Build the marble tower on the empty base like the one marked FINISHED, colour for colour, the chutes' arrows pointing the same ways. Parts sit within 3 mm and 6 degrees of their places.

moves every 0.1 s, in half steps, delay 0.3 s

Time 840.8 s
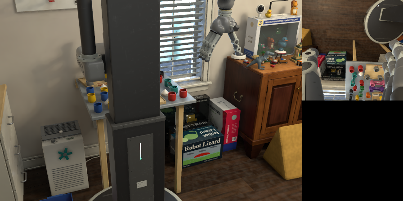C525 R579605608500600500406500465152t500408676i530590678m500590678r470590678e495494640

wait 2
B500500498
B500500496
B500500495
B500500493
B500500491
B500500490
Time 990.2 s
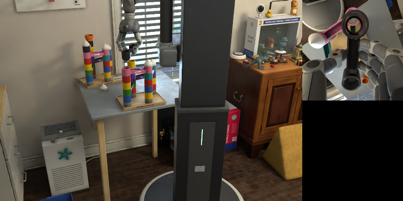C525 R464622676498599488402500518023t500476675i530523678m500523678r470522678e518479648

hold
hold
R502508501499500502500
R504518501
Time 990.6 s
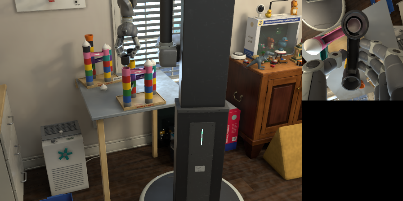C525 R463626674498599489401500516023t500476675i530523678m500523678r470522678e517480648

R504524499
R500522500
R499518498
R500514500
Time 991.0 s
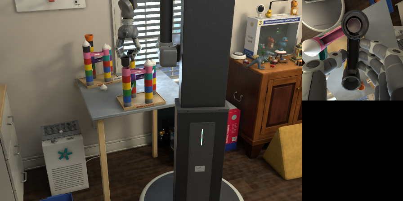C525 R464629674497599488401499516023t500476675i530523678m500523678r470522678e516481651

R502510499
R500508500
R500504500
hold
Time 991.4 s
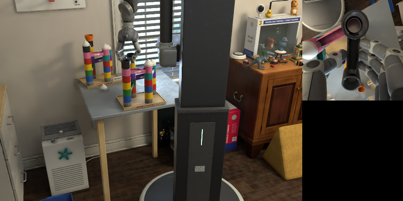C525 R464633674497599488401499516023t500476675i530523678m500523678r470522678e514483652

hold
Rt500503499i500498499m500498499r500498499
R502500499t500499500i500499500m500499500r500499500
Rt500498500i500502500m500502500r500502500
R500494500t500497500i500503500m500503500r500503500
R500472500t500497500i500505500m500505500r500505500
R495448505t500501500i500501500m500501500r500501500
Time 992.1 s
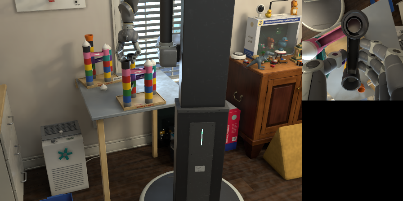C525 R464633674497599488401499516024t500475675i530523678m500523678r470523678e514483653

R482432519t500492500i500508500m500508500r500508500
R466432536500498500500t500486500i500513500m500513500r500513500
R446454556502496499500e483508505
R434480571504494499500r500508500
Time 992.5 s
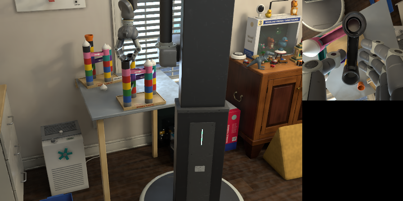C525 R463625675497599488401499516030t500473676i530526678m500526678r470526678e518479649

R429510575504492499500t500495500
R431532574504492499500
R435548569504490501500
R440558563504490501500
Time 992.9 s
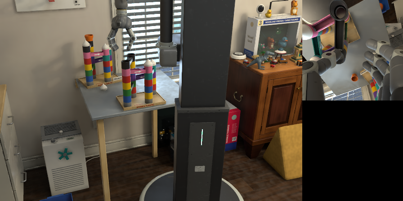C525 R451617688498599490401499513055t500460676i530539678m500539678r470538678e512485653

R445570560506492500500
R448578555506492500500
R453584550507492502500
R456588547507492502500
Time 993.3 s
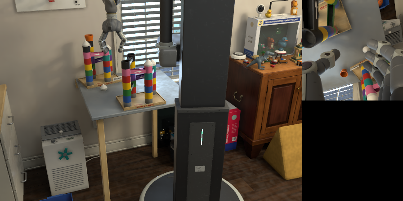C525 R437628703500600492400500505057t500459676i530539678m500539678r470539678e500501664

R461590541505492503500
R465594538505492503500
R468598535507492502500
R471596532507490502500
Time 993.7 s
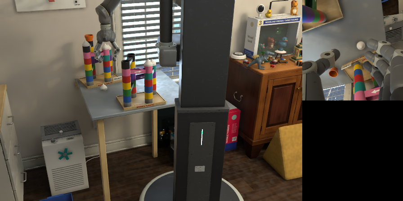C525 R427646714500600495400500499057t500459676i530539678m500539678r470539678e490521671

R476588525506492500500
R480578520504494501500
R485560514
R492544510503498503500
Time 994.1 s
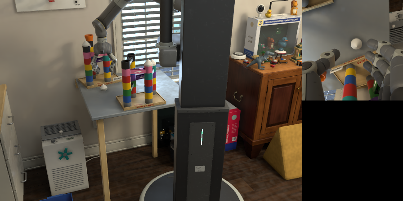C525 R420667721501600498400501493057t500458676i530539678m500539678r470539678e483543674

R495522505
R498506501
R500500500
hold
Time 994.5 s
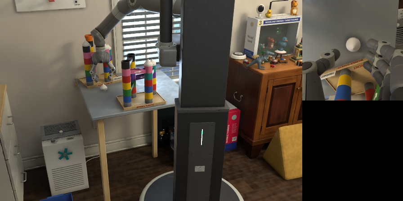C525 R417679724500600499400500491057t500458676i530539678m500539678r470539678e482554674

R500502500
R500520500
R500538500
R500548500
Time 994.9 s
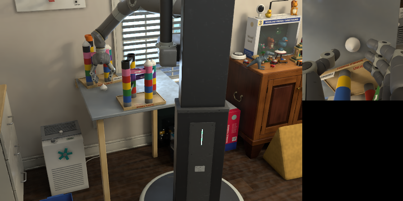C525 R417679724500600500400500491057t500458676i530539678m500539678r470539678e482554675

R500546500
R502538499t500503500i500499500m500498500r500498500
R500530500i500497500m500497500r500497500
R500520500t500505500i500495500m500495500r500495500
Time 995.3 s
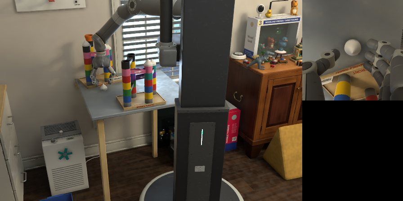C525 R417687724500600500400500491057t500458676i530539678m500539678r470539678e481563674

R499512498t500505500m500495500r500495500
Rt500505500i500495500m500495500r500495500
Rt500505500i500496500m500495500r500496500
Rt500501500i500499500m500499500r500499500
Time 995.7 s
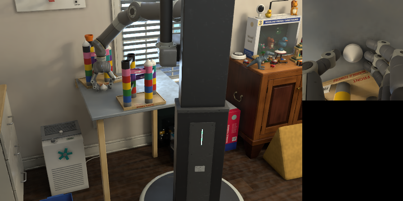C525 R417693724500600500400500490051t500462676i530536678m500536678r470536678e481568674

Rt500507498i500497499m500497499r500497499
R502496499t500512497i500495499m500494499r500495499
R502474499t500513497m500493499r500494499
R501446498i500495499m500491498r500495499
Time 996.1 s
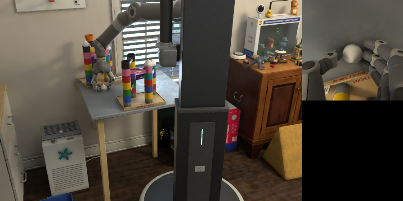C525 R417694724500600500400500491044t500465676i530533678m500533678r470532678e481568674

R507420488500502500500t500507499i500497500
R517408477499506498500t500504499i500499500m500491498r500499500
R523402469499514498500t500502500i500501501m500492499r500501501
R524404465500524500500t500501500i500502501m500493499r500502501
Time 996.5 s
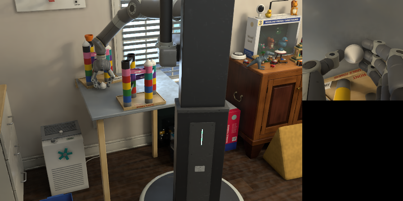C525 R417686723499600500400499491041t500471675i530527677m500535679r470526677e482555674

R527406460498534501500t500500501i500503501r500502501
R530408457498538499500m500494499r500502501
R531410454498540499500t500501500i500502500m500495499
R532414450498540499500t500501499r500502500
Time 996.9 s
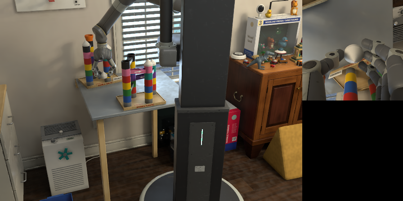C525 R422665717499600501400499504042t500469676i530528677m500534679r470527677e485529671

R538418447499540498500i500501500
R539420442499542496500t500501499i500501500
R539424438498542499500m500497499
R543430435498540499500m500496499
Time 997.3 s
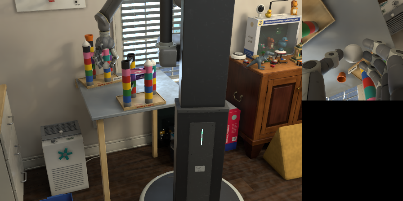C525 R429646706499600501406498534043t500467676i530530678m500533679r470529678e490508661

R546436432498540499500t500503500m500495499r500499500e530430432
R547440428498540499500t500504499i500499500
R550446423499540498500
R552454422499540498500
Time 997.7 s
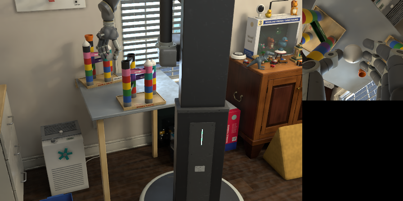C525 R438630693499600501421499561043t500466676i530531678m500533678r470529678e497490647

R553462420498540499500m500496499
R553472420498540499500t500502500
R550484425498534499500i500501500
R544496432497528497500r500501500
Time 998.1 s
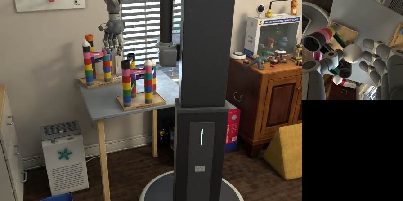C525 R449618676499600501443498582042t500467676i530530678m500533678r470528678e507477633

R529510455499516498500
R518518475499508498500m500497499
R507514488
hold
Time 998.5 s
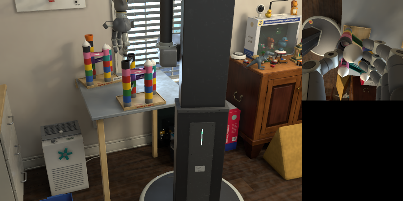C525 R460616660499600500464499593043t500466676i530530678m500532678r470529678e514472624

Rm500496499
hold
R500500500
R500510500
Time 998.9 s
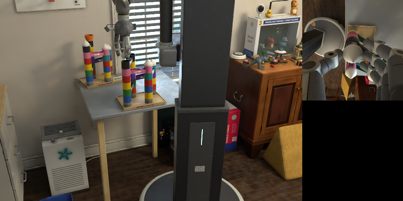C525 R461618658500600500466500594043t500467676i530531678m500533678r470529678e513472624

R502518499
R502522499
R500520500
R500518500
R500514500
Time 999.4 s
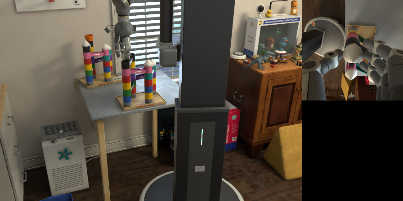C525 R461621658500600500465500594043t500467676i530531678m500533678r470529678e511473625

R502510499
R502508499
hold
hold
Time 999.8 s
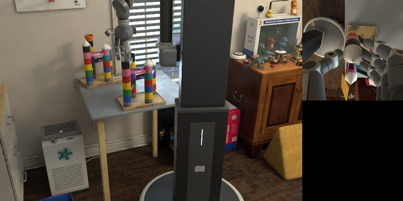C525 R461625658500600500465500594043t500467676i530531678m500533678r470529678e509475627

hold
Rt500501500m500498500
R500500500t500500499m500499500
Rt500498500i500502500m500502500r500502500
Rt500497500i500503500m500503500r500503500
Rt500496500i500505500m500504500r500505500
Rt500493500i500507500m500506500r500508500
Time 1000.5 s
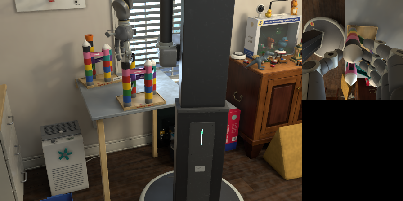C525 R461625658500600500465500594044t500466676i530531678m500533678r470530678e509475627

Rm500504500r500507500
Rm500503500r500505500
hold
Ri500501500
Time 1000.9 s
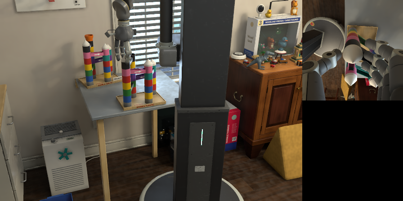C525 R461625658500600500465500594055t500460676i530537678m500538678r470537678e509475627

R500498500r500501500
hold
R500484500
R500458500
R501432512t500495500i500505500m500505500r500505500
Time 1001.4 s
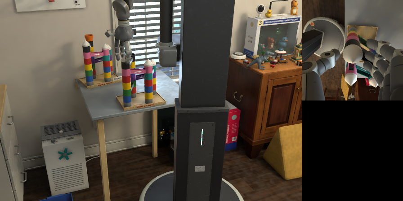C525 R461625658500600500465500594057t500458676i530539678m500539678r470539678e509475627

R500416531
R499424558498502501500i500505500
R498448585498506501500
R496478604499508502500
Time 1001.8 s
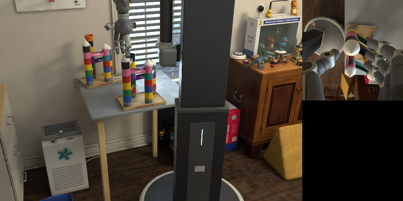C525 R461612661500600500465499594063t500456676i530542678m500542678r470542678e518470623

R496502611499510502500m500501500
R496520611499512502500
R498530608501512504500
R497540606501510504500
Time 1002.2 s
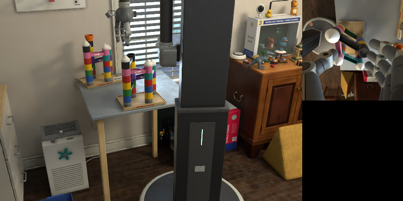C525 R460605682498600499471501596066t500454676i530544678m500544678r470544678e517472630

R498546604501510504500
R497550600501512504500e465552565
R497554598502512506500
R496558596502510506500
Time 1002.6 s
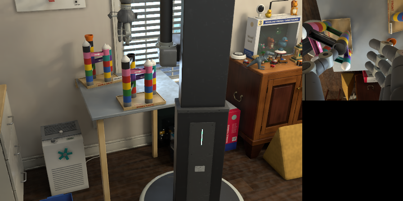C525 R460613705496600498479501598067t500454676i530544678m500544678r470544678e509482646

R498562594502510506500
R497566592501512504500
R497568590503512503500
R496570588503510505500
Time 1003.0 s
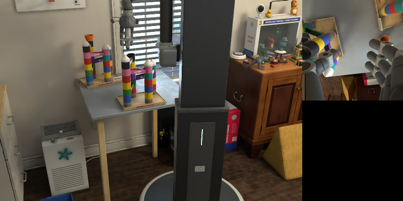C525 R459626727493600498487501599067t500454676i530544678m500544678r470544678e503496661

R497574583502510506500
R497578582502512506500
R496582578503512505500
R496584571503510505500
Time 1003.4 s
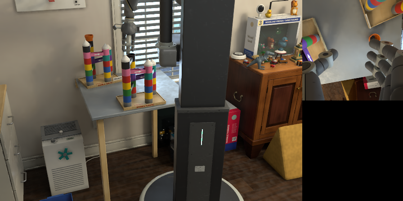C525 R459641746491600498495501600067t500454676i530544678m500544678r470544678e501514676

R497588567503510505500
R497590559503510503500
R497588544503508503500
R495576528503506503500
